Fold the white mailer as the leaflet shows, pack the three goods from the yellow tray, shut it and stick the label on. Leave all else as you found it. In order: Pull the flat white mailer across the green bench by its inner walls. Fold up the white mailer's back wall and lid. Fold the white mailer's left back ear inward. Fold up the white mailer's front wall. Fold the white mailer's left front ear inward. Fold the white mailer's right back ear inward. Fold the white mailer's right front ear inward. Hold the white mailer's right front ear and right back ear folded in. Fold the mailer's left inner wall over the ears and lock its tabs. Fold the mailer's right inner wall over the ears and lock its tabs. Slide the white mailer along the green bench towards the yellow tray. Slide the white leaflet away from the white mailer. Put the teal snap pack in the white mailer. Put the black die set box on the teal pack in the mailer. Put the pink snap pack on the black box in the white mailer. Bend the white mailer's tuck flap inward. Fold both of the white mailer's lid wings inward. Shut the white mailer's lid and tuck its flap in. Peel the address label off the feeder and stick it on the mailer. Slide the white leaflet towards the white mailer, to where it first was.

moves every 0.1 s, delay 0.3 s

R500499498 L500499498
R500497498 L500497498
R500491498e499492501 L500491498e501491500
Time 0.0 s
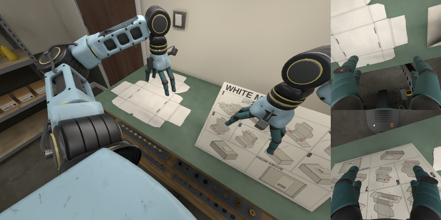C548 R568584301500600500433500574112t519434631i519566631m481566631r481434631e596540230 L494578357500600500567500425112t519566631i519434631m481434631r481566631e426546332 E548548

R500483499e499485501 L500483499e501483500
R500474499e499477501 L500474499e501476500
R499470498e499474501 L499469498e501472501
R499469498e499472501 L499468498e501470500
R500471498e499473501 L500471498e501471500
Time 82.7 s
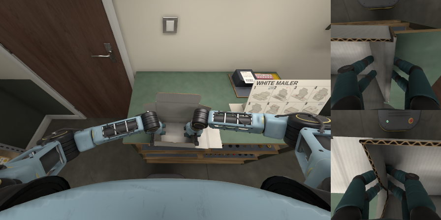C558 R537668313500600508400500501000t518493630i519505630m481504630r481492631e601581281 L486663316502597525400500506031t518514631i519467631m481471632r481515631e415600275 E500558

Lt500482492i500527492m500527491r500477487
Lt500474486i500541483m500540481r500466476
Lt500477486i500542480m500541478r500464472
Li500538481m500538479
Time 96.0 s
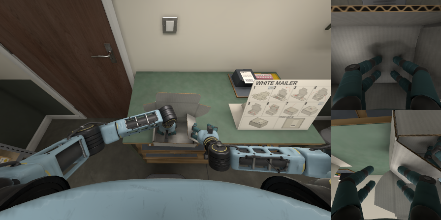C558 R545642310503570572400500504050t519467631i519533630m481533631r481467631e616581259 L503668317499600508400499506021t518522630i519484629m481481630r481519630e434601282 E500558

R489515506480500501500i500505501
R492517506480500501500i500502501 Li500495502
R494517505480500501500i500499501
R496517505480500501500i500497501
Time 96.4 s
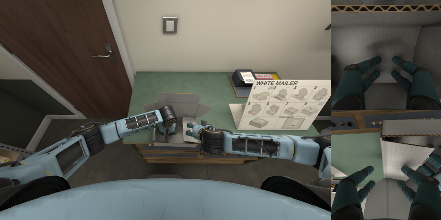C558 R541645312502584554400500504058t519467631i519541630m481533631r481467631e612582266 L503668317499600508400499506022t518521629i519483629m481479631r481521630e435601281 E500558

R498517504481500501500i500496501 Lt500500501i500496502m500501500r500499500
R498515503483500501500i500495501
R499514502485500501500i500494500
R499514501486500501500i500494500
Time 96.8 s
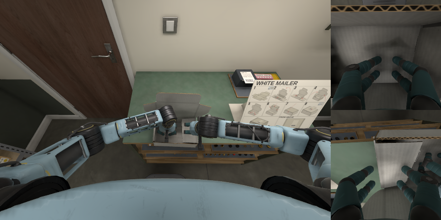C558 R539651313502594534400500504057t519467631i519540631m481533631r481467631e609583271 L503668317500600508400499506022t518521629i519483629m481479631r481521630e435601281 E500558

R499514501488500501500t500505500i500495500m500495500r500505500
R500513501491500500500i500495500 Lt500501501m500499500r500501500
R501512501t500505500i500495500m500495500 Li500495501
R502510500499500499500t500506500i500501500m500495500r500505500
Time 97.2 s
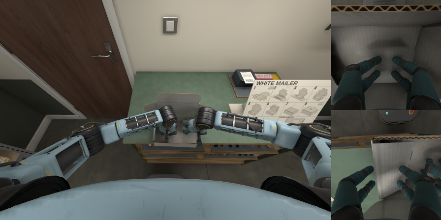C558 R538656313500599517400500504052t519467631i519535631m481533631r481467631e606583274 L503668317500600508400499506022t518521629i519484629m481479630r481520630e435601281 E500558

R503508500502500499500t500506500m500495500r500505500 Li500495502
R503507500503500500500t500506500m500499500r500505500 Lt500500501i500497502m500502500r500499500
R504507500504500500500t500500499m500501500r500505500 Lt500499501i500499501m500504499r500497499
R504506500504500500500r500505500 Lr500496499
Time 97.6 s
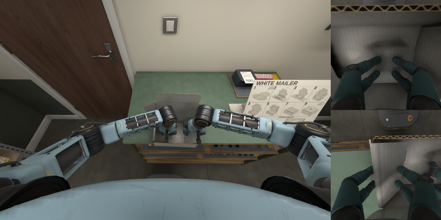C558 R538659313500599511400500504042t519474631i519532631m481528631r481473631e604585275 L503668317500600508400499506022t518521629i519483629m481479631r481521630e435601281 E500558

R504506500505500499500r500505500 Lr500497500
R504505500506500499500t500499500r500505500 Li500497501m500499500r500500501
R504505500507500499500t500504499i500492499m500492498r500507498 Lt500500502
R504505500507500500500t500506499i500490498m500490498r500507497 Li500496502m500498501r500502501
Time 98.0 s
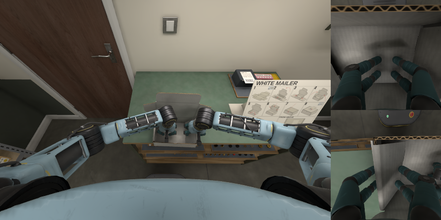C558 R539661314500599515400500504043t519475631i519534631m481529631r481478631e605585274 L503668317500600508400499506022t518521629i519484629m481482630r481519630e434601281 E500558

R504505499508500500500r500506498 Lt500501501m500498501r500502500
R503505499508500500500i500492498m500492498r500505498 Li500496502m500498501
R503504499508500499500t500505499i500491499m500490498r500508498 Lr500502500
R503504500508500499500t500505499i500490499m500489498r500509498 Li500495502
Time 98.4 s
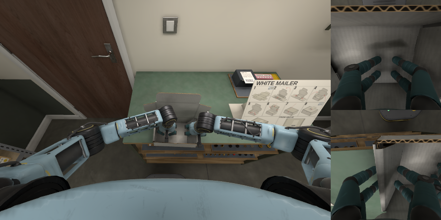C558 R541663314501598522400500504035t519479630i519530631m481525630r481483630e606585272 L503668317499600508400499506022t518520630i519483629m481480630r481519631e435601281 E500558

R502503499508500500500t500506499i500490499m500489498r500510498 Lm500499500
R502503499506500500500t500505499i500490498m500488497r500510497
Rt500504499i500489497m500487496r500512496
Ri500487496m500486495r500513494
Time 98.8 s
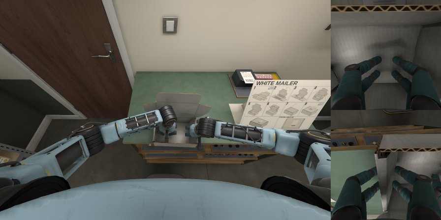C558 R541664314501595530400500504025t519483629i519525630m481521630r481486629e607586270 L503668317500600508400499506022t518521629i519484629m481479631r481521631e435601281 E500558

Rt500505499i500486497m500485495r500514494
Rt500505498i500486496m500484494r500516493
Rt500506498i500485496m500483494r500517493
Rt500507497i500484495m500482493r500518492
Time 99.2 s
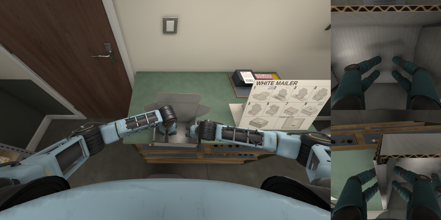C558 R542664314501594535400499504021t519486629i519523629m481519630r481487630e608586269 L503668317500600508400500506022t518521629i519483629m481479631r481521631e435601281 E500558

Ri500482495m500481492r500519491
Rt500508496i500481494m500480491r500520490
Ri500480493m500479490r500521489
Rt500509496i500479493m500478490r500522488
Rt500510496i500478493m500477490r500523488
Ri500478492m500476489r500524487
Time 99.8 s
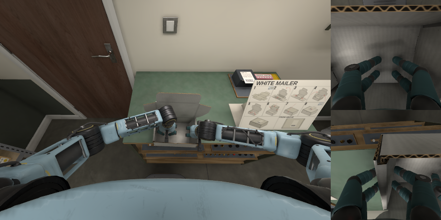C558 R542664314501594535400499504020t519487629i519523629m481519630r481487630e608586269 L503668317500600508400500506022t518521629i519483629m481479631r481521631e435601281 E500558

R501502500t500511495i500479492r500525486
Rt500511495m500478489r500525485
Rt500513495i500483492m500479490r500526485
Ri500482491m500478489r500527484 Li500496502m500501500r500499500
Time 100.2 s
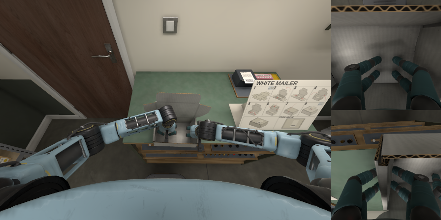C558 R542664314501594535400499504013t519488628i519517628m481515629r481489629e608586268 L503668317500600508400499506022t518521629i519484629m481479631r481521631e434601281 E500558

Rt500513494i500480490m500477488r500528483 Lt500499501
R498499500t500514493i500479489m500475486r500529482
Ri500478488r500529481
R498498500t500515492i500477486m500473484r500530479 Lt500500501i500495502
R497497500i500476486m500472484r500531479 Lr500501500
Rt500516491i500475484m500471482r500532477 Lm500499500
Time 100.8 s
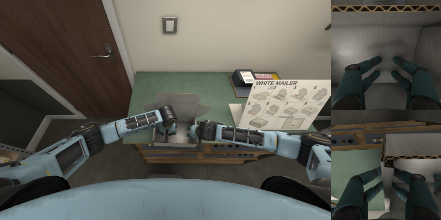C558 R542664314501594535400500504003t519492627i519511627m481511628r481492628e608586268 L503668317500600508400499506022t518522630i519484629m481479631r481520631e434601281 E500558

Rt500517491i500474484r500533476 Li500494502
Rt500518490i500473483m500470481r500534475
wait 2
R497499500 Li500495502m500501500
R497501500 Lr500499500
R497502500
R497504499
R497505500
R498507500i500472482 Lm500499500r500501500
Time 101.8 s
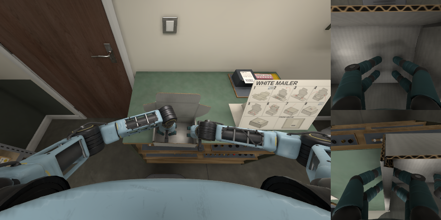C558 R542664314501594535400500504003t519492627i519511627m481511628r481492628e608586268 L503668317500600508400499506022t518522630i519484629m481479631r481521631e434601281 E500558

R498508500 Li500494502
R498510500
Ri500473484m500468479r500533476
Rt500516491i500476486m500471481r500530479
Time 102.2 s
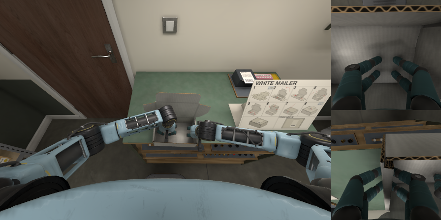C558 R542665314501594535400500504003t519492627i519511627m481511628r481492628e608587269 L503668318500600508400499506022t518522630i519484629m481479631r481521631e434601282 E500558

R498508500t500510495i500484492m500479488r500523486
R498506500t500506498i500491497m500486494r500517492 Li500495502
R498504500t500503500i500495499m500490496r500513495
R498501500498500500500t500502500i500497500m500492497r500511496
R499491500493500500500t500501500i500499500m500494498r500509496
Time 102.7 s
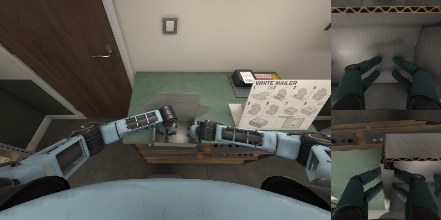C558 R542665314501593535400500504003t519492627i519511627m481511628r481492628e608587269 L503668318500600508400499506022t518521629i519484629m481479631r481521631e434601282 E500558

R499480501487500500500t500500501i500501500m500496499r500507497e501488512
R499470502483500501500t500499501i500503501m500498500r500505499e501483515
R498462502481500501500t500498501i500505501m500500499r500503499
R498460501481500501500t500497501i500506502m500501500r500501500
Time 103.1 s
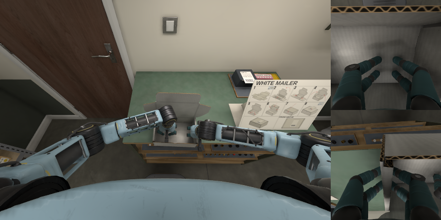C558 R542664314501594534400500504006t519490628i519512628m481512629r481491629e608586269 L503668317500600508400499506022t518521629i519484629m481479631r481521631e434601282 E500558

R499462500481499501500t500499500i500502500m500498499r500505498
R499475500486499501500t500509496i500487495m500485493r500517491
Rt500521489i500470484m500470483r500531480
R499497500t500523486i500466479m500467478r500532476
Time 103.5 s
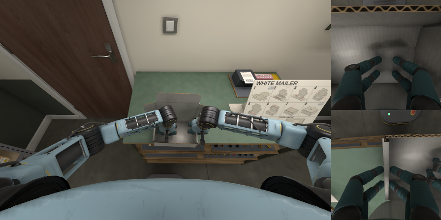C558 R542654314501599515400500505012t519488630i519517629m481514629r481490630e608581273 L503668317500600508400499506022t518521629i519484629m481479631r481521631e434601281 E500558

R499501500t500495505i500505506m500503504r500496505
R499503500i500506506m500503504r500496505
R500504500t500496505i500505505m500502503r500497504
R500505500t500502501i500500502m500497501r500500501
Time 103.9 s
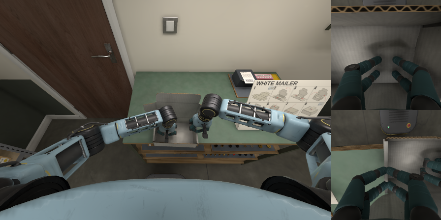C558 R542648313500600503400500504000t519496626i519507625m481508627r481498626e608579275 L503668317500600508400499506022t518521629i519484629m481479631r481521631e434601281 E500558

R500506500t500504500i500496500m500496500
Rt500504500m500495500
Ri500495500m500495500
hold
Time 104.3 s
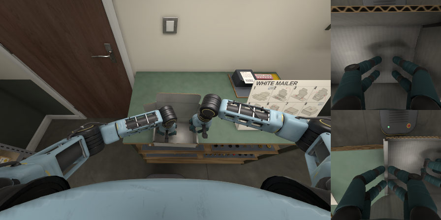C558 R542649314500600502400500504003t519492631i519511631m481510631r481495631e607579275 L503668317500600508400499506022t518521629i519484629m481479631r481521631e434601281 E500558

Rt500506497i500491496m500490496r500510496 L500500500500500500500
Rt500514492i500480489m500479488r500522488
Rt500510495i500487493m500486492r500515492
Rt500506498i500493497m500491496r500509496
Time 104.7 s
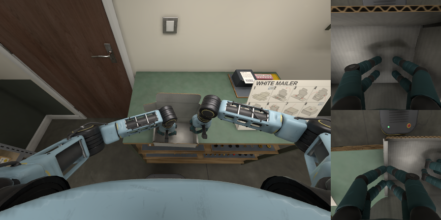C558 R542650314500600502400500504000t519495632i519508632m481507632r481494632e607580275 L503668317500600508400499506022t518521629i519484629m481479631r481521631e434601281 E500558

Rt500505498m500493496r500508496
Rm500492496
R499501499 L498504499i500496501
R499504499499500500500t500506497i500491495m500489495r500510495 L497508498502499499500
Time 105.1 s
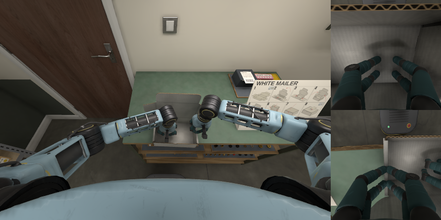C558 R542650313500600502400500504000t519496631i519508631m481507631r481496631e607580275 L503668317500600507400499507024t518522630i519482630m481479631r481521631e434601281 E500558

R499506499t500505498i500492496m500491496r500509496 L497510498
R499508499 L497510498t500501501
R500508500
R500508500
hold
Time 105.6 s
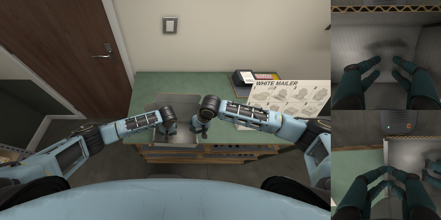C558 R542651313500600502400500504000t519496631i519508631m481507631r481496631e607580275 L503668317500600509400500506024t518521630i519482630m481479631r481521631e434601281 E500558

hold
R500504499502500500500t500504499i500494498m500493498r500506498 L498504498
R500500499503500500500t500501499i500498499m500498499r500502499 L498495498
R500496499504500500500t500499500i500501500m500501500r500499500 L499476498
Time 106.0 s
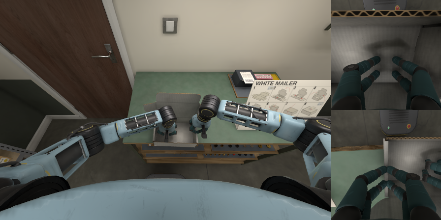C558 R542651314500600502400500504000t519496631i519508631m481507631r481496631e607580276 L503668318500600509400500506024t518521630i519481629m481479631r481521631e434601282 E500558

R500493499505501500500t500496500i500503500m500503500r500497500 L500456498501499499500
R499492498t500489501i500509500m500509500r500489500 L499441497t500501500i500498500m500498500r500502500
Rt500485500i500512500m500512499r500485499 L495439497502498499500i500498500
Ri500509500r500487500 L478449499505499500500
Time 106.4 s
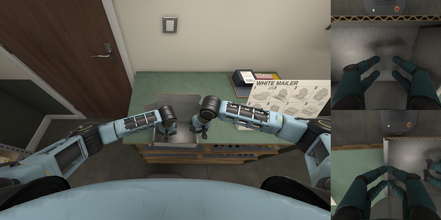C558 R542650313500600504400500504000t519495631i519509631m481509632r481494631e607580274 L502664316500600509400500506027t518522631i519479631m481479631r481522631e433601280 E500558

R499500499 L459462502509499500500
R499507500t500497500i500502500m500503500 L442473505512500500500
R499514499 L432479505514500500500
R499520499 L429482505515500500500
